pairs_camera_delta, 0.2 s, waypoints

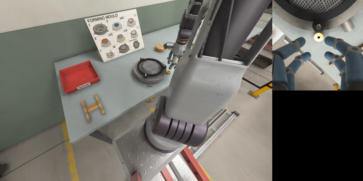R 246 -178 618, 0 57 82, 7 -82 57, 38, tips 18 -32 147, 18 22 147, -18 23 147, -18 -23 146. Base. Camera 490, 0 -57 -82

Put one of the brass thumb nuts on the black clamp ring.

position x=+0 y=+10 z=+15 rotation rx=+0.0 ry=-1.0 rz=-1.1 grip=-26 thumb thumb_x=+0 thumb_y=+17 thumb_z=-4 index index_x=+0 index_y=-18 index_z=-6 middle middle_x=+0 middle_y=-19 middle_z=-6 ring ring_x=+0 ring_y=+19 ring_z=-6 | base forward=+0 left=+0 turn_left=-0.1
